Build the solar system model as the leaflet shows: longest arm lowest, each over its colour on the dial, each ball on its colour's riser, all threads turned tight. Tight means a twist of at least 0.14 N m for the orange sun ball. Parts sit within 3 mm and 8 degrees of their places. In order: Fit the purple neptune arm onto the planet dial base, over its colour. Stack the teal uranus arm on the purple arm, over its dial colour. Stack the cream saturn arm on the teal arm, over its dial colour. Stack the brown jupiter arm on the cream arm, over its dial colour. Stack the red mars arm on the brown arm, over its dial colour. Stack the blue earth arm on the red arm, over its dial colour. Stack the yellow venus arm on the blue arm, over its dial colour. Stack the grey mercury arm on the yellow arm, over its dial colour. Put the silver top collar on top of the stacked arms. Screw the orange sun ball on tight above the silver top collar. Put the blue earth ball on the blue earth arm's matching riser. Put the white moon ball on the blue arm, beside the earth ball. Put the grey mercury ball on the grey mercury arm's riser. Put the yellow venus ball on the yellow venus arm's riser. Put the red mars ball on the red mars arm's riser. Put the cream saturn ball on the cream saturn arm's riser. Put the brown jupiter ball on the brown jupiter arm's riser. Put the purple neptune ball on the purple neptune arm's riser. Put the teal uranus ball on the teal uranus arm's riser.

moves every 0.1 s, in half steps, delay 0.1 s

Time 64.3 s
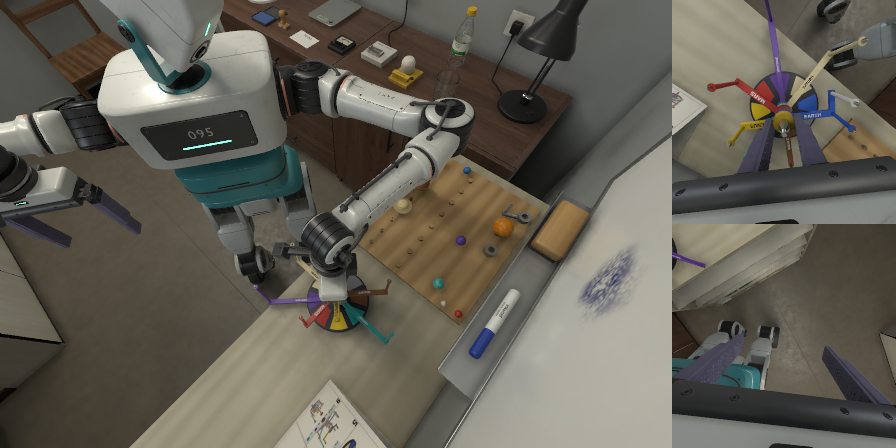C562 R376631315500600500402500480128e305586326 L491669298500600500494500600033e543602352

hold
L500502500500500500510
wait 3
L500492500
L503476501
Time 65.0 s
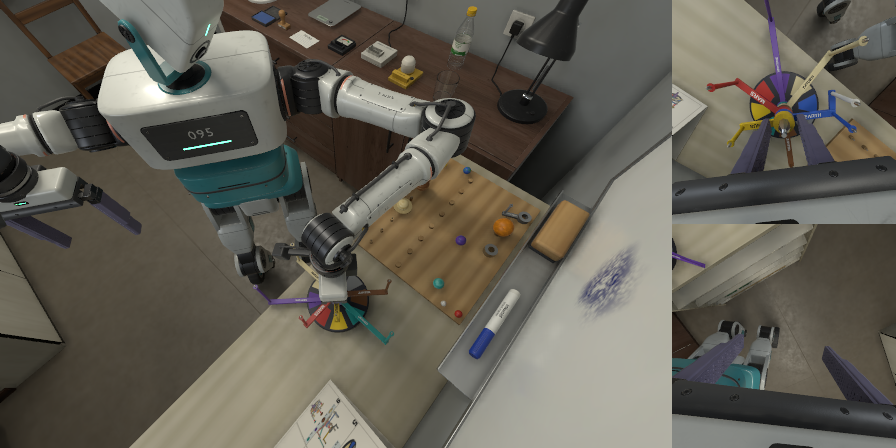C562 R376631315500600500402500480128e305586326 L491669298500600500494500600043e543602352

L518470517
L546476544501504497500
L572482564501506497503
L588490576500508496500
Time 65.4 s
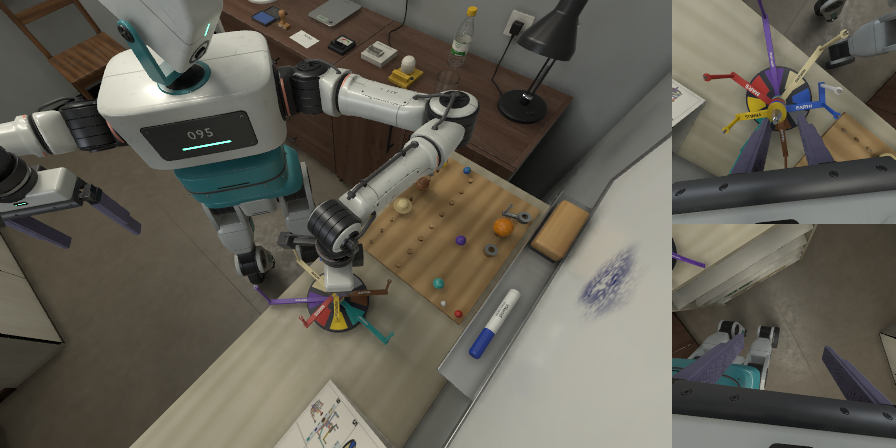C562 R376631315500600500402500480128e305586326 L494665301501600500495500600043e547601358

L594498579502510495500
L597502578502510495500
L601504576502508495500
L604506572502508495500
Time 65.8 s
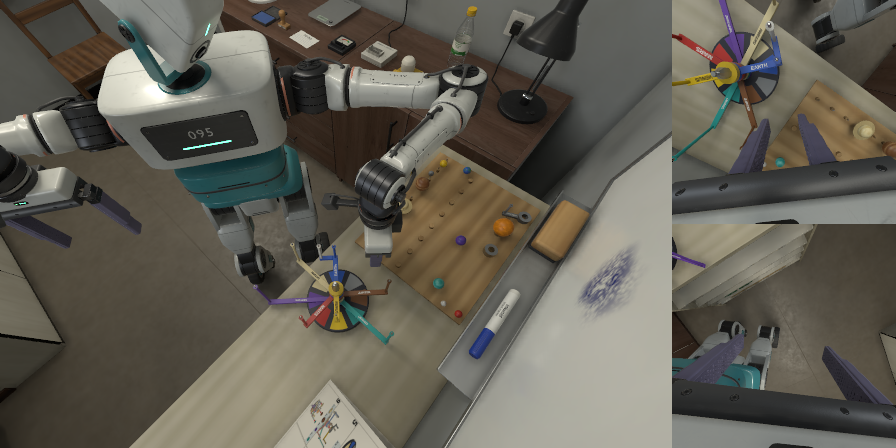C562 R376631315500600500402500480128e305586326 L516663320504600499503501600046e556605382

L606508568502510495500
L607510566501510493500
L609510565501510493500
L610512559501510493500
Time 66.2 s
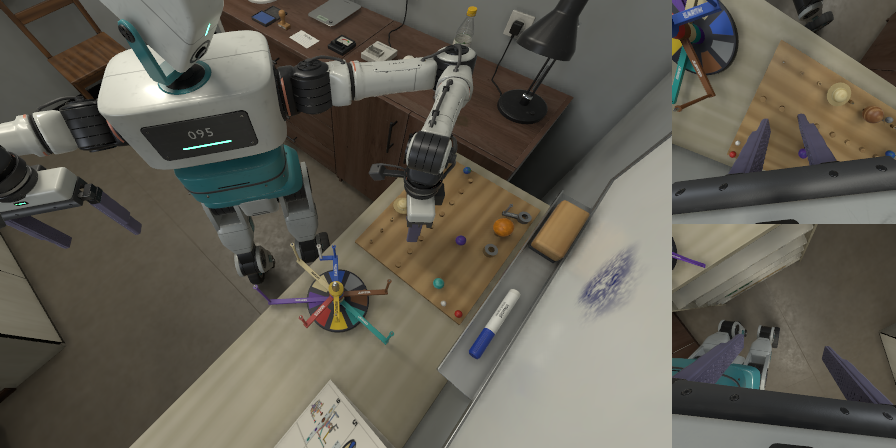C562 R376631315500600500402500480128e305586326 L537664333507600499509501600046e557611407

Re500498500 L612514554501508493500e481522567
L615516550501508493500
L616518545501510493500
L619520541501510493500
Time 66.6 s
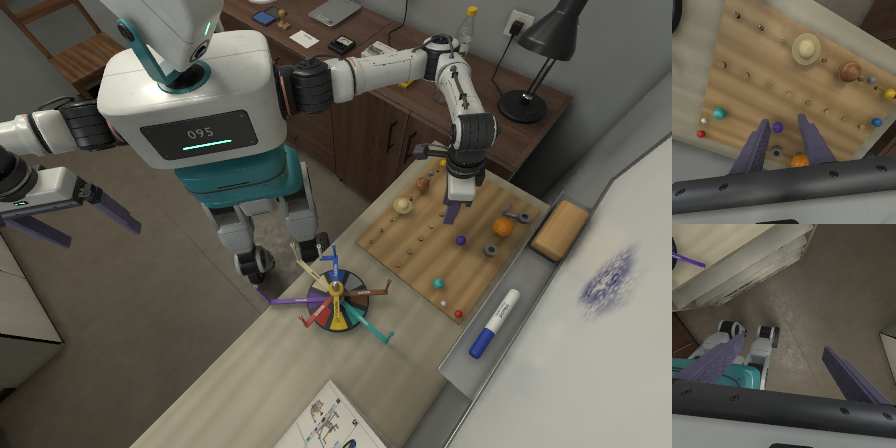C562 R376631315500600500402500480128e305586326 L564668347511599497517501599046e553615423

L620522534499510494500
L620524527499510494500e497506504
L622526522498508492500
L624528512498508492500
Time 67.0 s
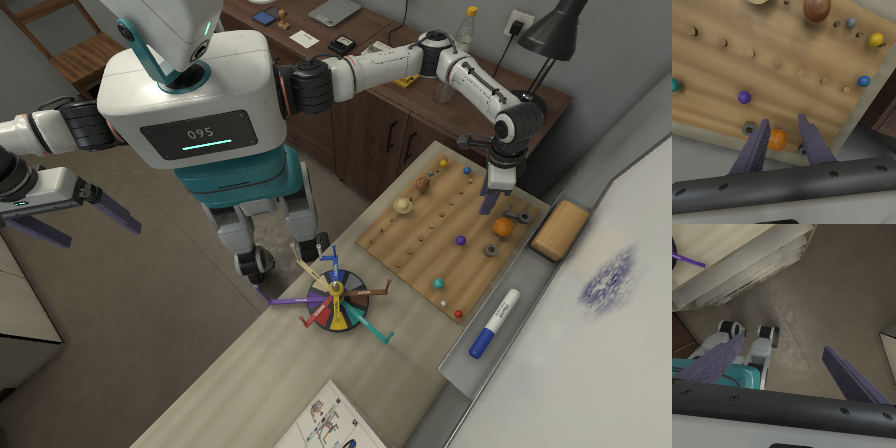C562 R376631315500600500402500480128e305586326 L590673356514599496525500597046e551616427

L619536503499510494500
L613542490498508492500
L590542486498506492500
L557534488499504494500
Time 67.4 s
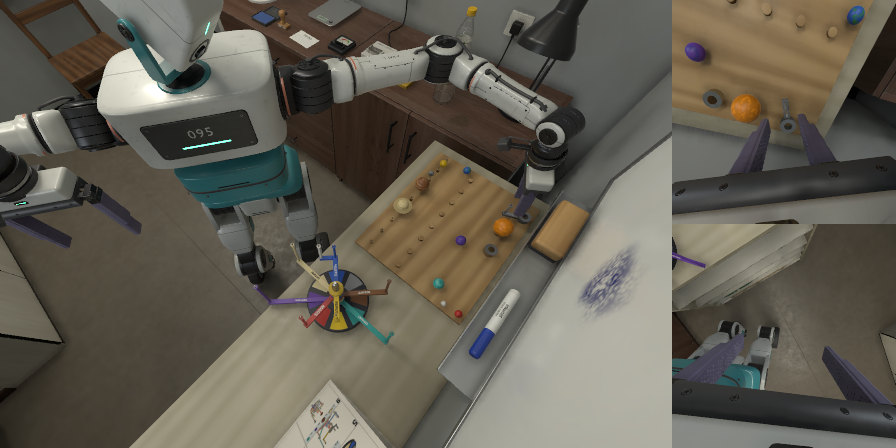C562 R376631315500600500402500480128e305586326 L616681357517598494531500595046e555614417

L528522490
L511510492
hold
hold
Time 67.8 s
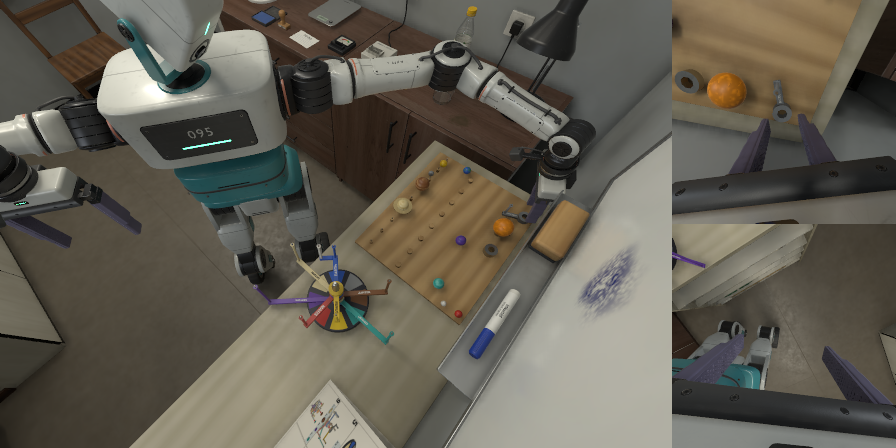C562 R376631315500600500402500480128e305586326 L624686356519598493533500594046e556613411

L500500500
L500504500
L499510498
L496520497
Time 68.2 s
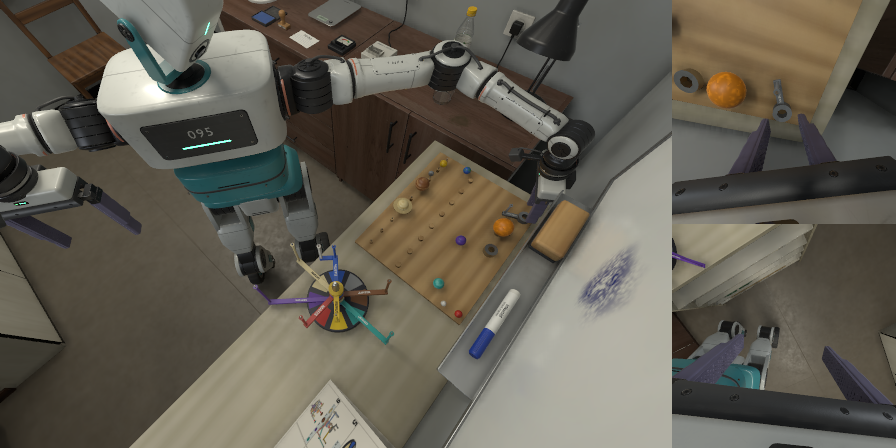C562 R376631315500600500402500480128e305586326 L624686356520598493533500595046e556613411

L496530497500502500500
L499530498
L500522500
L500512500500500500460
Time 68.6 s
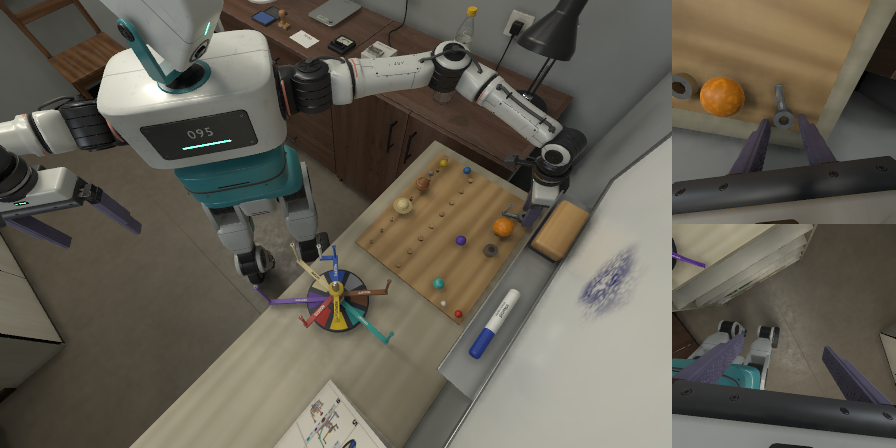C562 R376631315500600500402500480128e305586326 L624692355520598493533500594046e556613410

L500504500500500500460
L500500500500500500460
L500500500
L500500500500500500463
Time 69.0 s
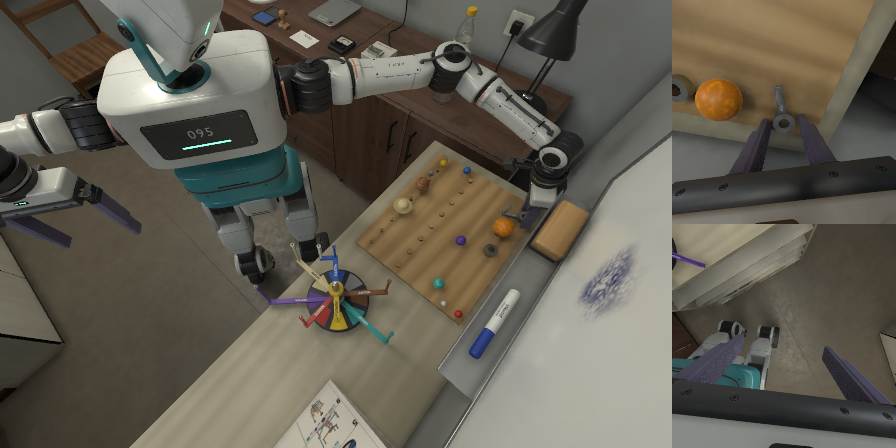C562 R376631315500600500402500480128e305586326 L624693355520598493533500594037e556613410

hold
L498490501
L496472500
L477450499500510500500
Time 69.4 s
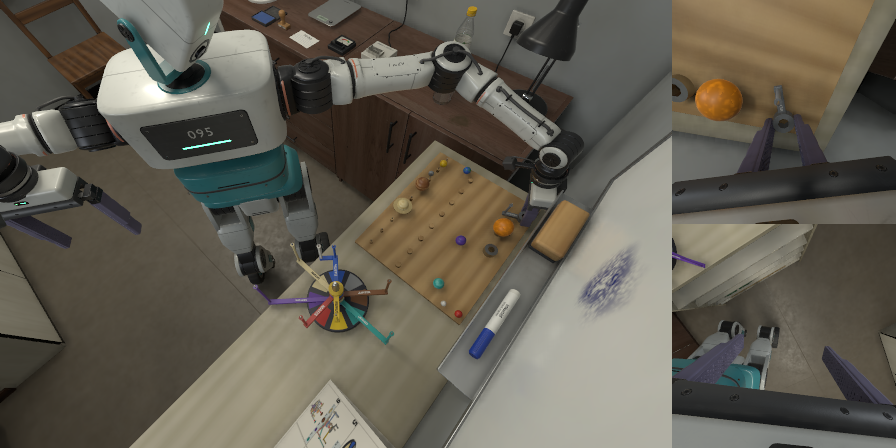C562 R376631315500600500402500480128e305586326 L624693355520598493533500594033e556613410

L447430498500522500500
L421424496500532500500e482516559
L401430491501540502500
L390442484501546502500
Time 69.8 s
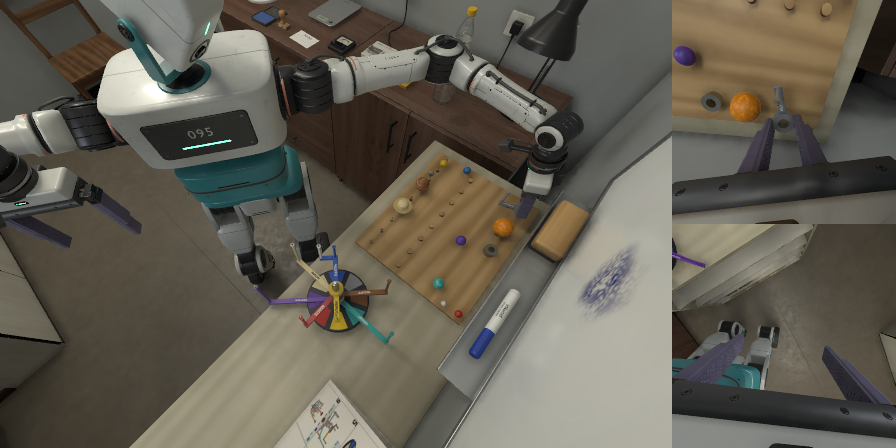C562 R376631315500600500402500480128e305586326 L616681355520598491544500590033e554615420

L385452479501548502500
L385458475501548502500
L382462469502550504500e496506509
L382466465502550504500e502508495
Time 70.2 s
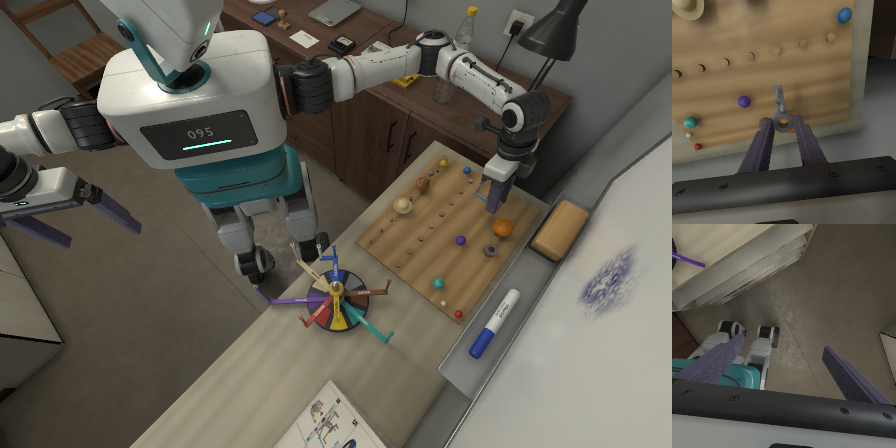C562 R376631315500600500402500480128e305586326 L592668351516597485572499570033e550616429

L381468459500550504500
L381472454500550504500
L383476453501550502500
L383478449501550502500
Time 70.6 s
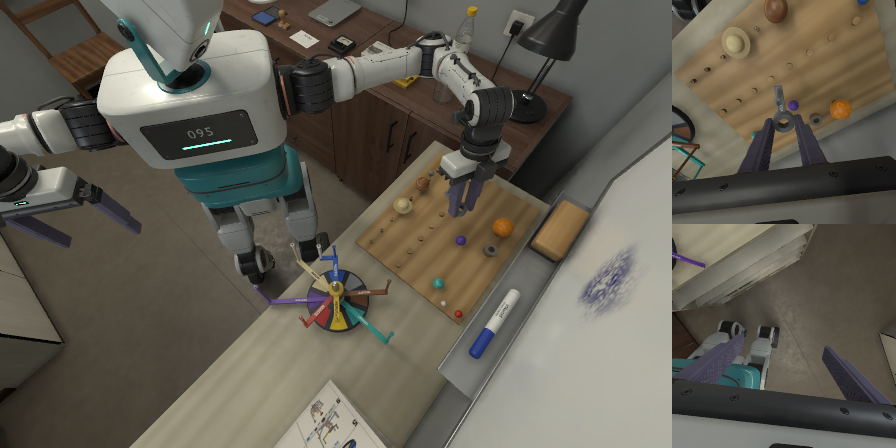C562 R376631315500600500402500480128e305586326 L563660342508598480594499534033e551617427

L382478444499548503500
L386482443499548503500
L387484440501548502500
L389486434501548502500
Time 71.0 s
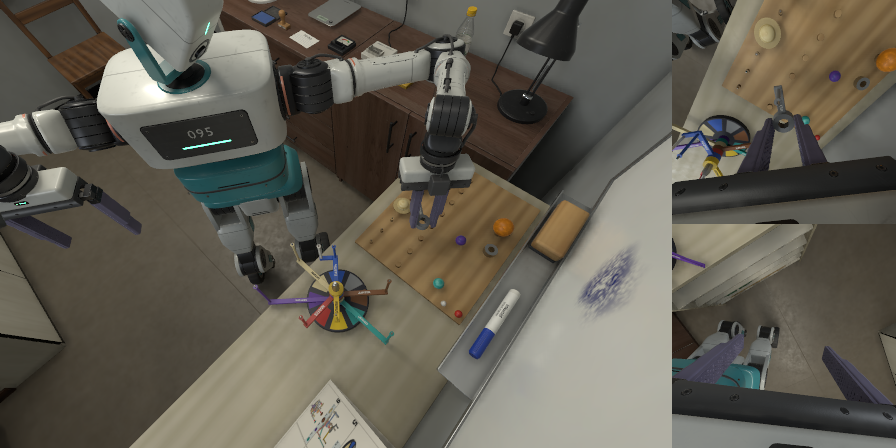C562 R376631315500600500402500480128e305586326 L538655330501598479600499498033e556612414

L390486433499548503500
L394488432499546503500e496462394
L396492428499544503500
L400496426498544501500
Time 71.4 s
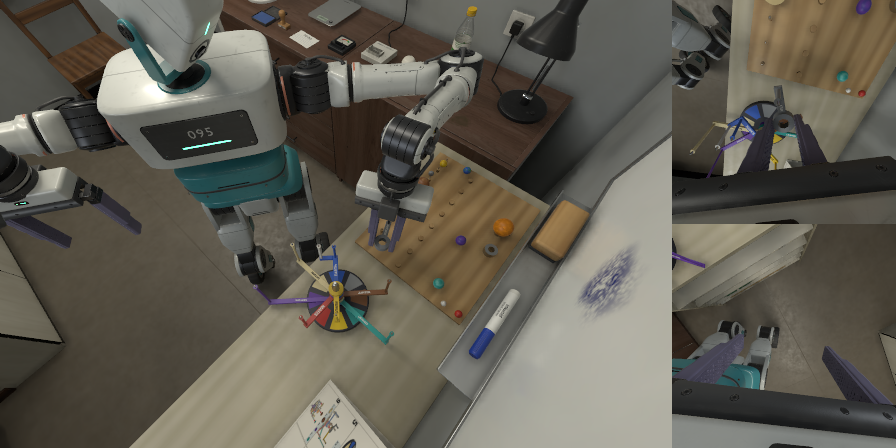C562 R376631315500600500402500480128e305586326 L514652316493598481593500463033e557605390

L404504426498542501500
L423510436498534501500
L450514456498522501500
L474514477498510501500
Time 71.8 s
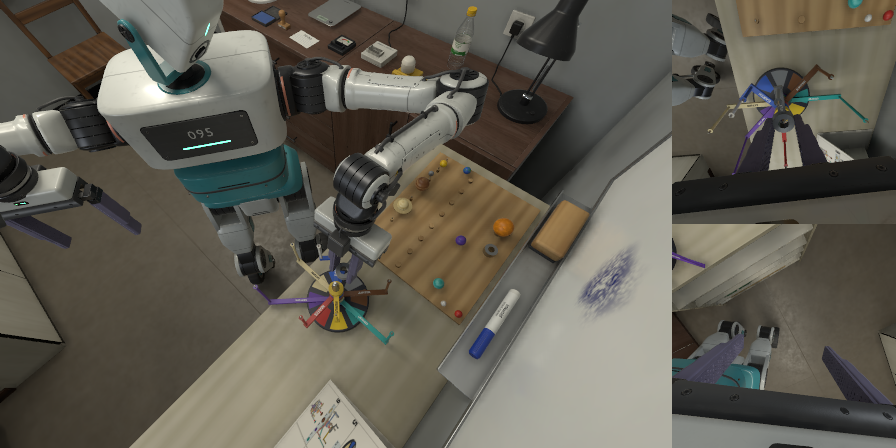C562 R376631315500600500402500480128e305586326 L494652300487598484577500436033e551600367

L493508490
hold
hold
hold
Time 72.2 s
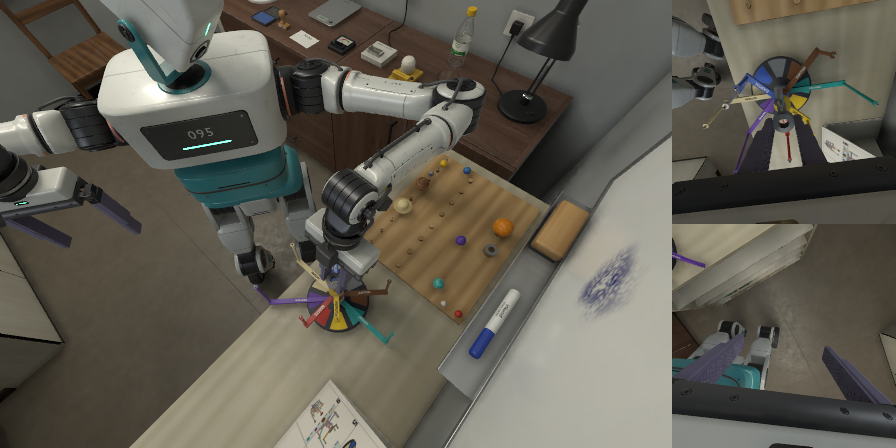C562 R376631315500600500402500480128e305586326 L490654297486598484574500433033e549600363

L501508502
L501518502
L500526500
L500532500
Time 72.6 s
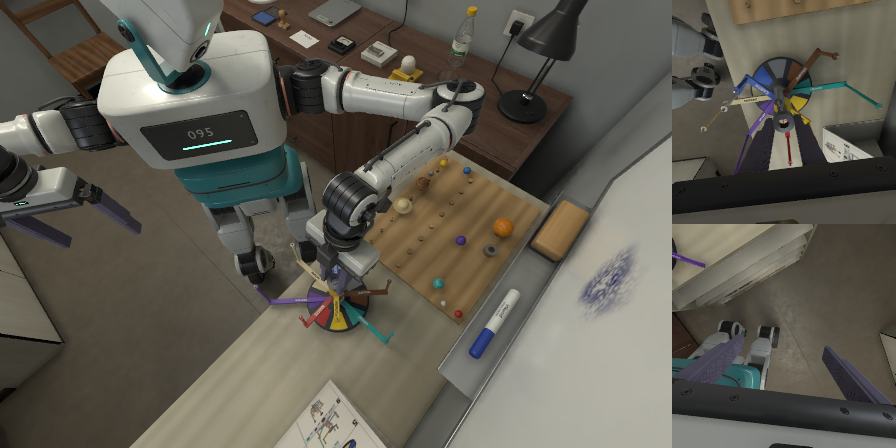C562 R376631315500600500402500480128e305586326 L490656297486598484574500433033e550601363

L500538500
L500538500e501506502
L500530500
L500520500
